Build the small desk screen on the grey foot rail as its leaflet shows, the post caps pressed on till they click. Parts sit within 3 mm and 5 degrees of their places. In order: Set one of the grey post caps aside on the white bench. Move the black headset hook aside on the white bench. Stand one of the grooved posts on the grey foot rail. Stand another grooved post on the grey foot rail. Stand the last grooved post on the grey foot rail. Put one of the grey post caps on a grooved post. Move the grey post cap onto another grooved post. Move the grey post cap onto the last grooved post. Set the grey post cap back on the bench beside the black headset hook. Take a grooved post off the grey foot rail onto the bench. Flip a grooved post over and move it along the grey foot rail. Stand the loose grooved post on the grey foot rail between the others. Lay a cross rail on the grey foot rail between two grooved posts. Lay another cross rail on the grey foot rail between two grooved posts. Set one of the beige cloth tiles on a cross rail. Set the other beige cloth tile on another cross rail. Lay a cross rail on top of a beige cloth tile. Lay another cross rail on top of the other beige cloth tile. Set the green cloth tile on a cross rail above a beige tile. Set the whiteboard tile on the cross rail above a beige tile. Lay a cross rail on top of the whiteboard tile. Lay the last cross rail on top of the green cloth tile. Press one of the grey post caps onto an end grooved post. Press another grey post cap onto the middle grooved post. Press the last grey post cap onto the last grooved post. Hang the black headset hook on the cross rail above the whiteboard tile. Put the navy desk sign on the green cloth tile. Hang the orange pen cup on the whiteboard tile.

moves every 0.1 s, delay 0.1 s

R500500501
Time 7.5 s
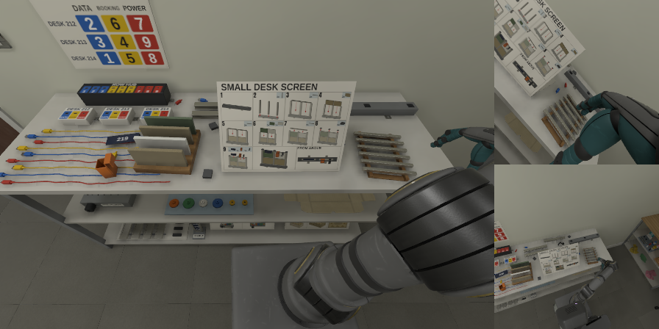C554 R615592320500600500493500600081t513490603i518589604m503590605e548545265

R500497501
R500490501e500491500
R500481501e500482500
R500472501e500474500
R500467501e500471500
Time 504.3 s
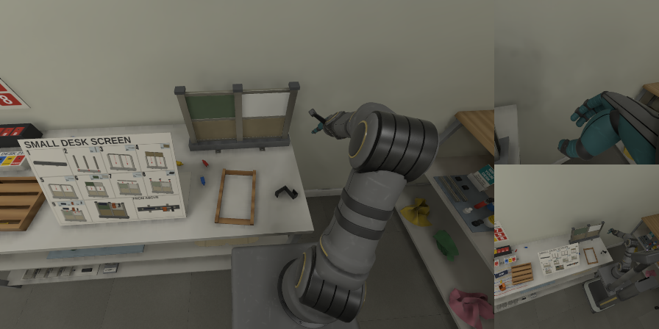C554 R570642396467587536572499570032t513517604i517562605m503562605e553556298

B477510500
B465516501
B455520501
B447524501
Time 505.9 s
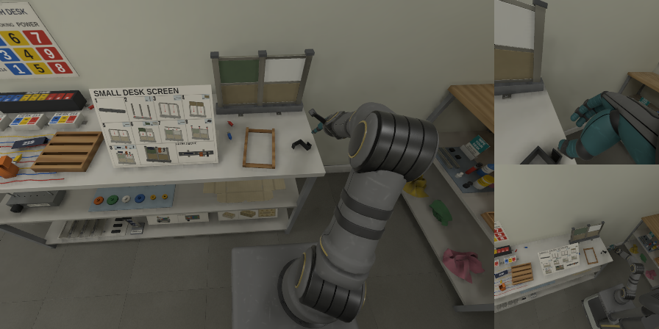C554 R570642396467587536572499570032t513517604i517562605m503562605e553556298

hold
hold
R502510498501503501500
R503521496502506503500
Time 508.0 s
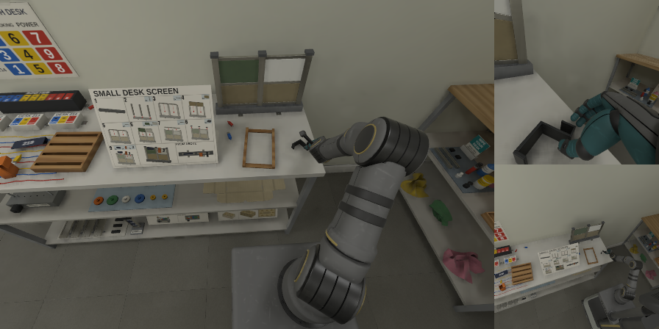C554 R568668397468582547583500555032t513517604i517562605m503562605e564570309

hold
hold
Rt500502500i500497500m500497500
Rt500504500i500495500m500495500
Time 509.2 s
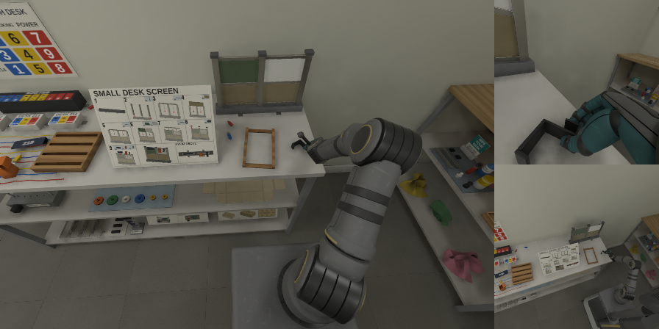C554 R568669398468582548583500555016t513523605i518552606m503552605e564571311

Rt501509498i499495498m500499499
hold
Rt501510498i499494498m500496499
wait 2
R500486501
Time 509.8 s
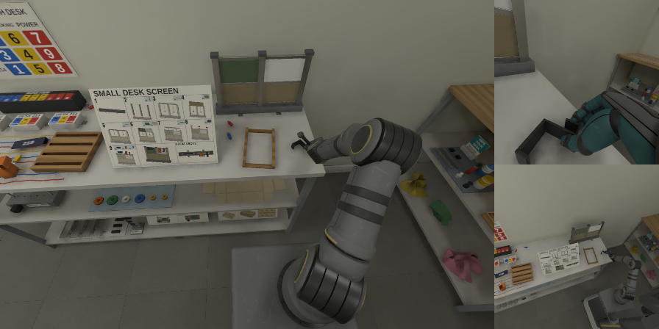C554 R568669398468582548583500555015t513524605i517551605m503552605e564571311

R501473501
R504458499501498497500
R509450497501494494500
R514442494501489489500
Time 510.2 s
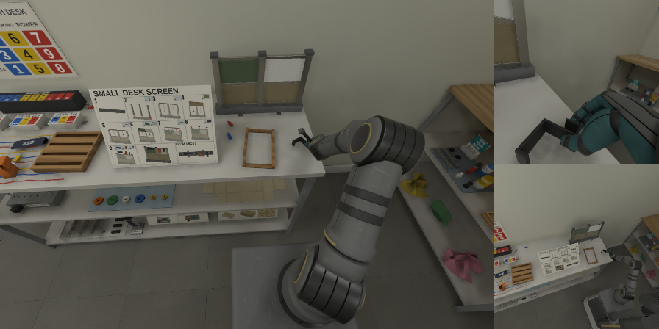C554 R568661398469582548583499556015t513524605i517551605m503552606e560565306

R518435492501485486500
R519430490500483484500
R518427489499482482500
R515426490498482481500
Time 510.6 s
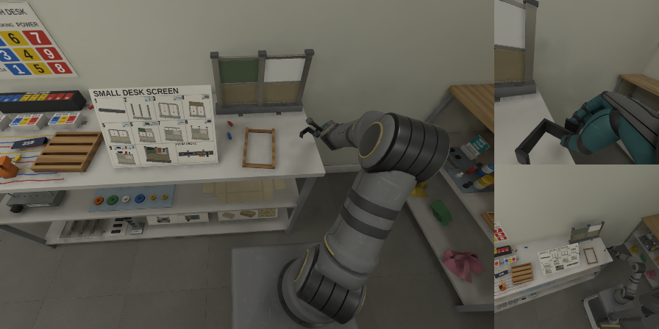C554 R573642396474586544573487567015t513524605i517551605m503552606e557555295

R512427492497482481500
R509430494496483480500
R506435497495484479500
R504441500494485479500
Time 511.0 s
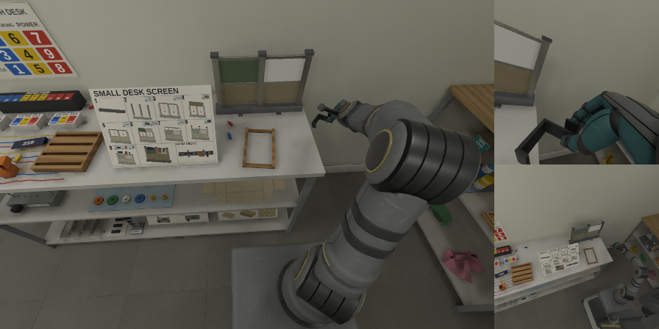C554 R577620393485591538554476580015t513524605i517551605m503552606e551549285

R503447503494486478500
R502455505493488478500
R501461508492489477500
R500468510492490477500
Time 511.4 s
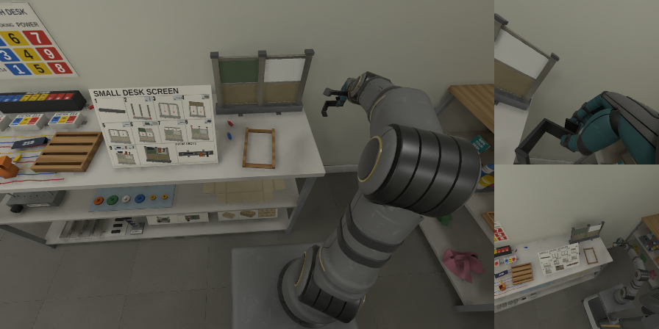C554 R579604393502595530535471589015t513524605i517551605m503552606e548548283

R500473512492491477500
R500480512492493479500
R500485511493494482500
R500491508
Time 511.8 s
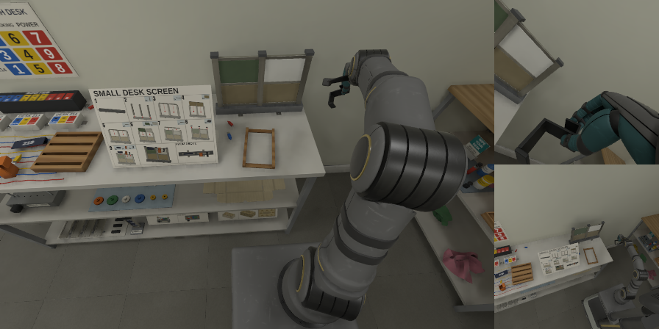C554 R579596397522595523520472594015t513524605i517551605m503551606e546549286

hold
hold
R500499501500500499500
hold
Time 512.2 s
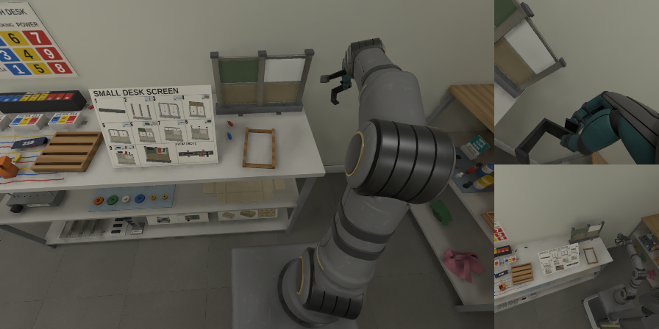C554 R579594398528594521516474595015t513524605i517551605m503551606e546549287

hold
hold
R501500500
B506503500
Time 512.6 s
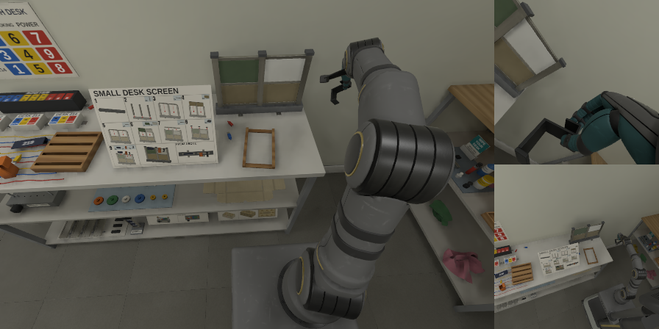C554 R579594398529593521516473595015t513524605i517551605m503551606e546549287

B517509500
B531516500
B542521500
B550525500
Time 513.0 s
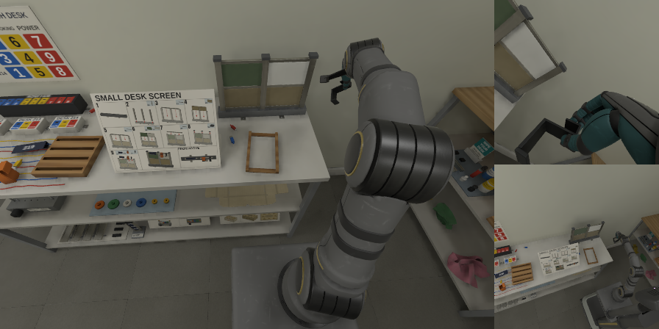C554 R579594398529593521516473595015t513524605i517551605m503551606e546549288

B555528500
B557529499
B557529499
Rt500509497 B553526500
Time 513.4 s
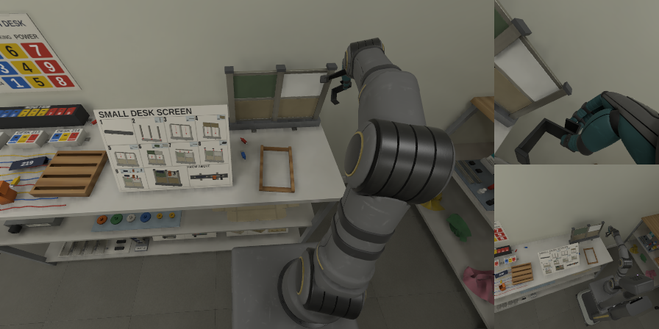C554 R579594398529593521516473595015t513524605i517551605m503551606e546549287

B546523500
B536518500
B524512500
B511506500
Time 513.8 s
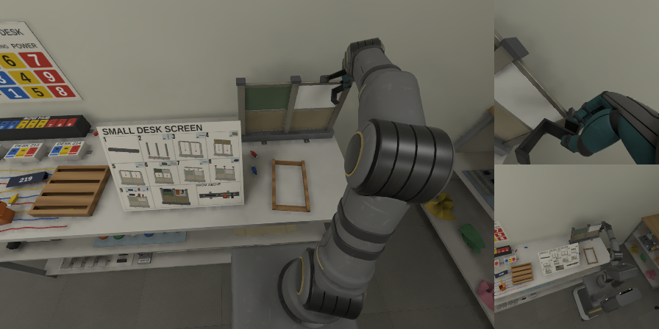C554 R580594398529593521516474595015t513524604i517551605m503551606e546549286

hold
hold
hold
hold
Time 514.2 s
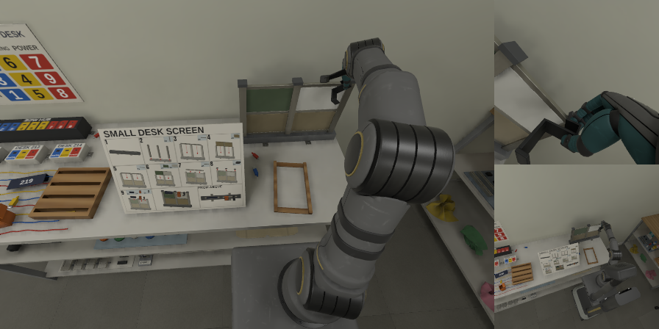C554 R579594398529593521516473595015t513524604i517551605m503551606e546549287

hold
hold
R499498503498499496500
R498496507496497492500
R498495511494496486500
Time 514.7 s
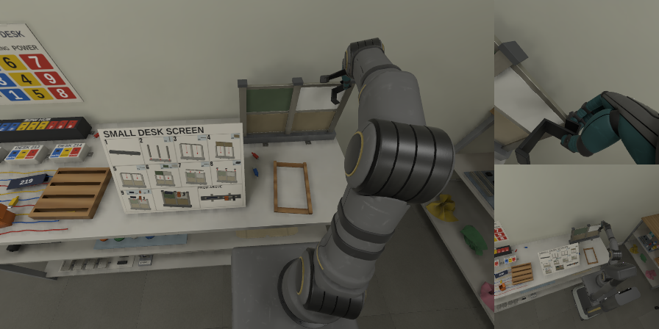C554 R579594398529593521515474595015t513524604i517551605m503551606e546549287

R498496514492495483500
R498497516491495480500
R498499518490495479500
R499501518490495478500
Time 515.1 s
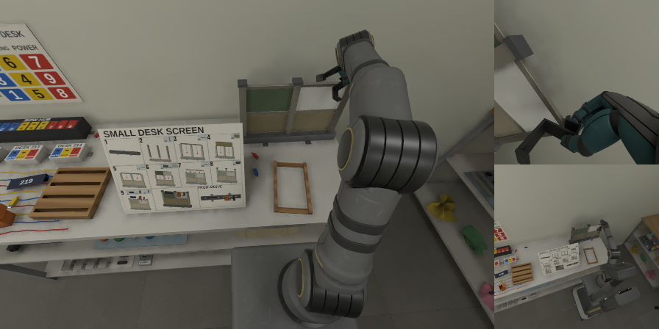C554 R579593402545588515506480598015t513524604i517551605m503551606e544552293

R499503519490496478500
R499505520490496479500
R499506520490497479500
R499508520490497479500
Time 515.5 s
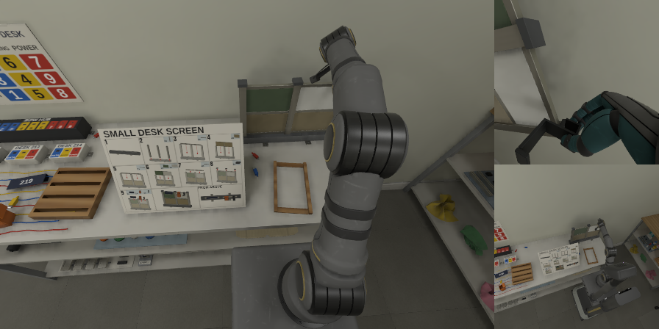C554 R579593408564577509498491600015t513524604i517551605m503552606e542557301

R499509519490497479500
R500509518491497482500
R500508515492498485500
R500505510495499490500
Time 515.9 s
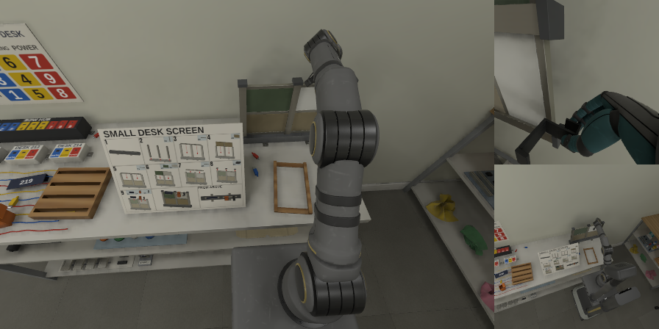C554 R580595413578562504494502600015t513524604i517551605m503552606e539563308

R500503505
hold
hold
hold
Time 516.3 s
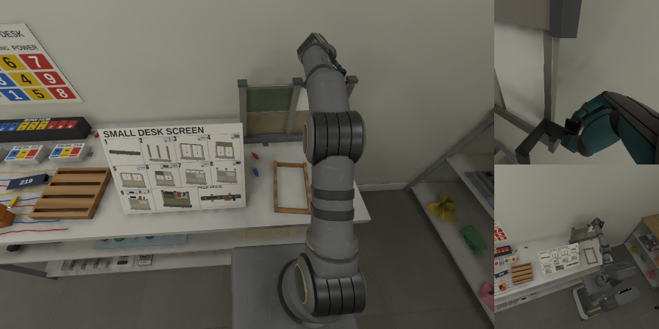C554 R580596415582557502494506600015t513524604i517551605m503552606e539565310

R501507500499498499500
R501513501499497498500
R500514504
R500511507
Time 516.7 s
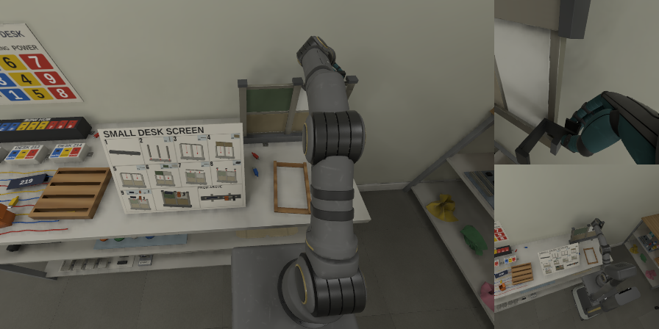C554 R580599415583556504491507599015t513524604i517551605m503552606e538565310

R500509506
R501509504502500500500
R501508500504500500500t499509498i501495499m500496498
R500508497505500500500
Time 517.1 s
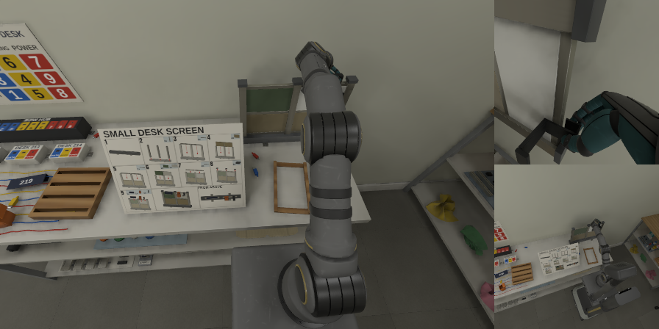C554 R580602417583555504491505599015t513524604i517551605m503552606e538566311

R500506496
R500503497503500501500
hold
hold
